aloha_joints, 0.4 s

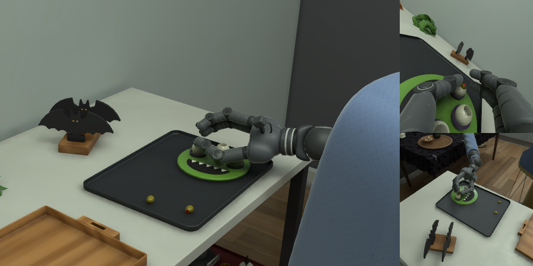R joints 68 54 -93 131 13 -32 125, 730 12 65, 70 70 -14, 65 -54 53, 14, tips 0 -19 176, 15 16 177, -15 19 178. Torso joints 496. Camera -434 597 670, 82 -40 -42, -42 -91 6
[1.185, 0.939, -1.626, 2.290, 0.223, -0.552, 2.174, 0.09, 0.000, -0.019, 0.176, 0.015, 0.016, 0.177, -0.015, 0.019, 0.178, 0.496]

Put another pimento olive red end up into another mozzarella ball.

[1.183, 0.933, -1.624, 2.295, 0.225, -0.563, 2.170, 0.09, 0.000, -0.019, 0.177, 0.015, 0.017, 0.178, -0.015, 0.017, 0.178, 0.496]
